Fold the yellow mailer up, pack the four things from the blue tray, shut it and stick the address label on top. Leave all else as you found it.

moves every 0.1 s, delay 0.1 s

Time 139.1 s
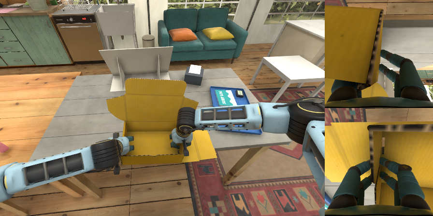C546 R520649335499598518400500490000t519493631i519507630m481508631r481493631e588567301 L459637327494579561400500491003t519508628i519489628m481487629r481505628e393587262 E494546

L502506499
L502507500
L502507499
L503507499
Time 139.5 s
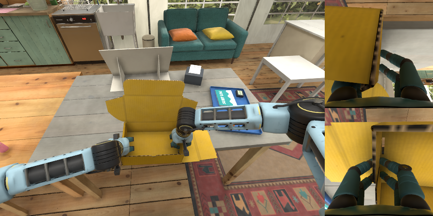C546 R520649335499598518401500490000t519493631i519507630m481508631r481493631e588567301 L458639328494579561400500491003t519508628i519489628m481487629r481506628e393588262 E494546

L503507499
L503508499t499482490m500532478r500470478
Ri501487494m501492497r501509496 L502508499
L502508499
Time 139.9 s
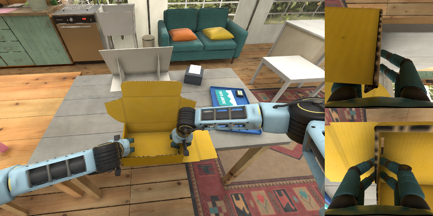C546 R520649335499598518401501490000t519493631i519507630m481508631r481493631e588567301 L458642328494579561400500491003t519508628i519489628m481488629r481507628e393589262 E494546

L502507499e502500503
Ri501487494m501491496r501509496 L503508499i500528482m500531479r500469476e502499504
L503507499e502499504
L502507499e502499503
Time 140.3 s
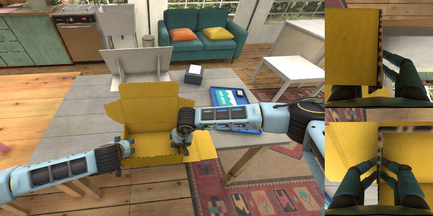C546 R520649335499598518401501490000t519493631i519507630m481508631r481493631e588567301 L459644328494579561400500490003t519508628i519489628m481489629r481507628e394588262 E494546

L502507499499501501500
L502507499
L502509499
R501500500500500500500 L501500500500500500500
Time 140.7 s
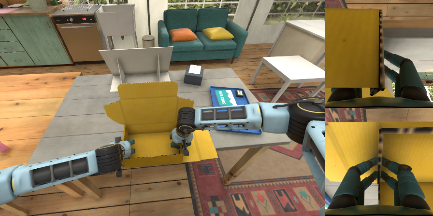C546 R520649335499598518400500490000t518493631i519507630m481508631r481493631e588567301 L458645328494579561400500490002t518508628i519489627m481489629r481508628e394588263 E494546

Lt500481489r500469478
hold
hold
hold
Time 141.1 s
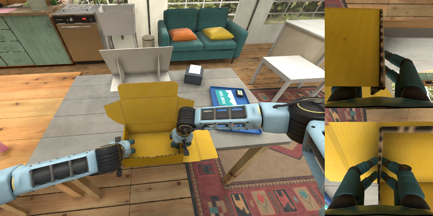C546 R520649335499598517400501490000t518493631i519507630m481508631r481493631e588567301 L458645328494579561401500490002t519508628i519489627m481489629r481508628e393588263 E494546

hold
Lt500484491i500524486m500526483r500473482
Rt499508497i501487494m501492496r501509496 Lt500493497i500511495m500512494r500488494
Lt500501500i500499500m500499500r500501500
Lt500503500i500497500m500497500r500503500
Lt500504500i500496500m500496500r500504500
Lt500514501i500486502m500487501r500515501
Lt500516502i500483503m500487502r500518502
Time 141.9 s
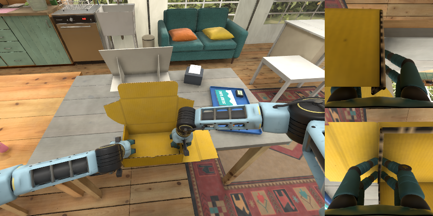C546 R520649335499598517400501490000t518493631i519507630m481508631r481493631e588567301 L459645328494579561400500490012t519513628i519484628m481485629r481512629e394588263 E494546

Lt500511502i500483503r500513502
Li500487501r500506501
Lt500501501i500491501
Li500496500
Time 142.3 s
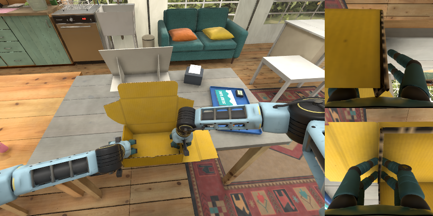C546 R520649335499598518400501490000t518493631i519507630m481508631r481493631e588567301 L459645328494579561400500490045t519526631i519465631m481473631r481527631e393588263 E494546

L499501500492500500500t500501500
L499504500483500499500i500502500
L500505501475500498500i500505500
L500506501471501497500i500507500m500501500
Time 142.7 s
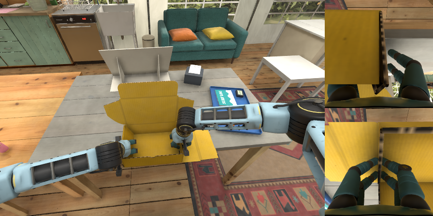C546 R520649335499598518400501490000t518493631i519507630m481508631r481493631e588567301 L458646328494585552400499490048t519527631i519463631m481472631r481527631e395587265 E494546

L501506501470501497500i500509500m500502500
L501505500470501497500t500497500i500503500m500501500r500497500
L501504499477501498500t500496500i500499500r500496500
Lt500496500i500498500m500499500r500496500
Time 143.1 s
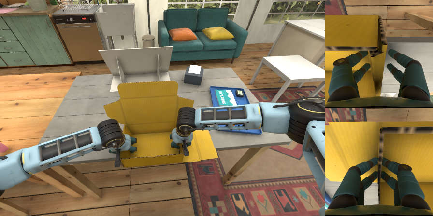C546 R520649334499598518400501490000t518493631i519507630m481508631r481493631e588567301 L458648328498598521400500491041t519526631i519469631m481472631r481525631e399586271 E494546

L500500499t500496500i500499500r500496500
Lt500496500r500496500
Lt500496500r500496500
Lt500496500r500496500
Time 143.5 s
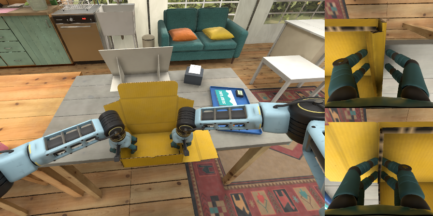C546 R520649334499598518400501490000t518493631i519507630m481508631r481493631e588567301 L459649327499599514400500492037t519521631i519468631m481471631r481521631e400586272 E494546

Lt500496500r500496500
Lt500496500r500496500
Lt500496500r500496500
Lt500496500r500496500
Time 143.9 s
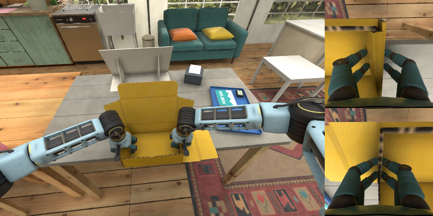C546 R520649334499598518400501490000t518493631i519507630m481508631r481493631e588567301 L459649327499599514400500492032t519516631i519468631m481471631r481516631e400586272 E494546

Lt500496500r500496500
Lt500496500r500496500
Lt500496500r500496500
Lt500496500r500496500
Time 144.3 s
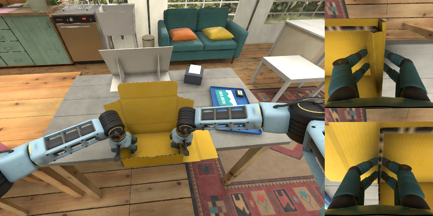C546 R520649334499598518400501490000t518493631i519507630m481508631r481493631e588567301 L458649327499599514400500492027t519511631i519468631m481470631r481511631e400586272 E494546

Lt500498499i500504499m500504499r500497499
Lt500488494i500522495m500522494r500482491
Lt500479488i500536486m500537485r500470480
R500500499 Lt500477485i500538482m500539480r500466474
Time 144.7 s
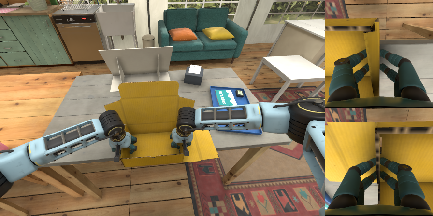C546 R520649334499598518400501490000t518493631i519507630m481508631r481493631e588567301 L458649327499599514400500492004t519502627i519482628m481482629r481502627e400586272 E494546

Lt500484489i500528485m500529484r500473480
hold
Lr500474481
Lt499485491
Li500528485
hold
Lt500491494i500518492m500518492r500483489
Lt500498499i500503499m500503499r500497498
Lt500502500i500498500m500498500r500502500
Lt500503500i500496500m500496500r500503500
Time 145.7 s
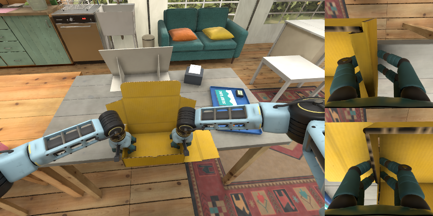C546 R520649334499598518400501490000t518493631i519507630m481508631r481493631e588567300 L458649327499599514400500492006t519503627i519481628m481481629r481504627e400586271 E494546

Lt500504500i500496500m500496500r500504500
hold
hold
Rt501508496m500492497
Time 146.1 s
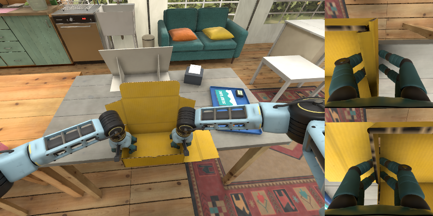C546 R520649334499598517400500490000t518493631i519507630m481508631r481493631e588567301 L459649327499599514400500492015t519507627i519476629m481477629r481508628e400586272 E494546

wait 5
Li500502500
hold
hold
L499489498510500501500t500510504i500496502m500502502r500510504
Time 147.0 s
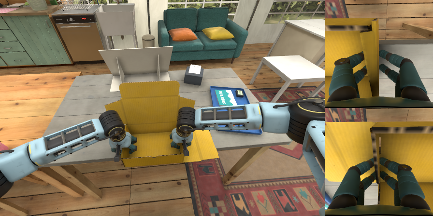C546 R520649334499598518400501490000t519493631i519507630m481508631r481494631e588567300 L458649327499599514400500492015t519507627i519476629m481477629r481508628e400586272 E494546

L499479497519500502500m500501502e485492490
L500472497527500502500t500505502i500499501m500498501r500504502e481491486
Rr501508496 L501470497529500502500t500496499i500506499m500505499r500494498
L501470497530500502500t500491497i500514497m500511497r500487495
